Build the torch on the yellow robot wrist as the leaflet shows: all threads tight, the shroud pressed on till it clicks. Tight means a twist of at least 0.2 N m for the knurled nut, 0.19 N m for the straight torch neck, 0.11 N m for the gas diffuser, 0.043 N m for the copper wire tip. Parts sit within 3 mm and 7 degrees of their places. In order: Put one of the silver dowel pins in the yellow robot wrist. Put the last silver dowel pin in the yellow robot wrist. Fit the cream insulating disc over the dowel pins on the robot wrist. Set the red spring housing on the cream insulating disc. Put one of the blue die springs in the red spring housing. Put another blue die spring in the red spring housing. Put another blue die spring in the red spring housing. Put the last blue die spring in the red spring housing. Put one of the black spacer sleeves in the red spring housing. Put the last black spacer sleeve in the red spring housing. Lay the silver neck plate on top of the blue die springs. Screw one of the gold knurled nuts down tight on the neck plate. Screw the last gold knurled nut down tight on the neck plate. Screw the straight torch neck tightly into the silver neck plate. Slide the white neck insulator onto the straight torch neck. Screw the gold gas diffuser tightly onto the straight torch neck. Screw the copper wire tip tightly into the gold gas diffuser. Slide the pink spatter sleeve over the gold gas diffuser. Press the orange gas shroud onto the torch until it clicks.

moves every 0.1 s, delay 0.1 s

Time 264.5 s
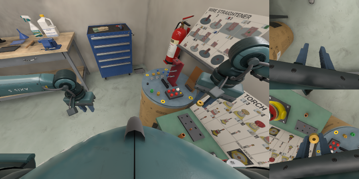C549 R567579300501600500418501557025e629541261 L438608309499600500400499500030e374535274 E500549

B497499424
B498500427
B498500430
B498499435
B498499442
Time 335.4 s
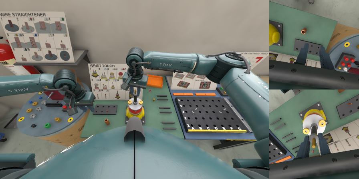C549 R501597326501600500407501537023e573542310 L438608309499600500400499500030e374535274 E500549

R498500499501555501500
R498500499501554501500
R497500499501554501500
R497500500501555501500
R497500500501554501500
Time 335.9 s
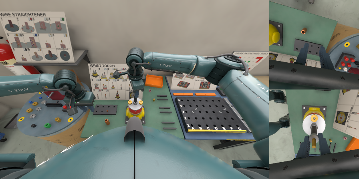C549 R501597326502600500486500599023e573544309 L438608309499600500400499500030e374535274 E500549

R497500500501554501500
R497500501501555501500
R497500501502555501500
R497500501502554500500
R498500501501554500500
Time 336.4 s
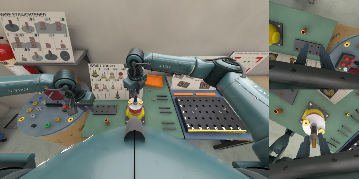C549 R501597326501600500579499562023e573547309 L438608309499600500400499500030e374535274 E500549

R498500501501555500500
R499500501501556500500
R499500499501556500500
R499500499501555500500
R499500500501555500500
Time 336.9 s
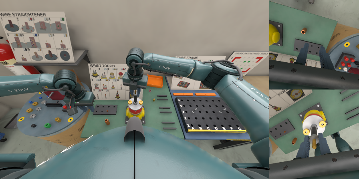C549 R501597326502600500593499464024e573549309 L438608309499600500400499500030e374535274 E500549

R499500501500556500500
R499500501500556501500
R500500501501551500500
R500500501501532500500
R499500500500512500500
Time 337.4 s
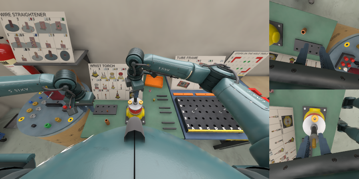C549 R501597326501600500518500402023e572553308 L438608309499600500400499500030e374535274 E500549

hold
hold
R500500500500501500510
R500500500500501500508
hold
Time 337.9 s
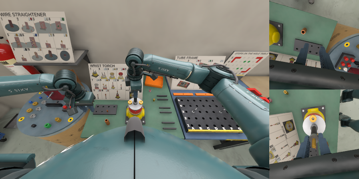C549 R500597326501600500508500400026e572553308 L438608309499600500400499500030e374535274 E500549

hold
hold
hold
R500490500
R500479500
R500474500
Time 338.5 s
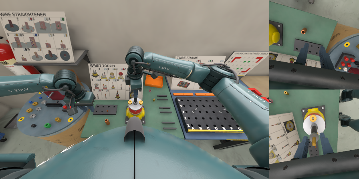C549 R501594326501600500507500400031e572552308 L438608309499600500400499500030e374535274 E500549

R500476500500496500513e500478504
R500486500500476500500e504473503
R500496500500456500500e502479502
R500500500499448500500
R500500500499446500500
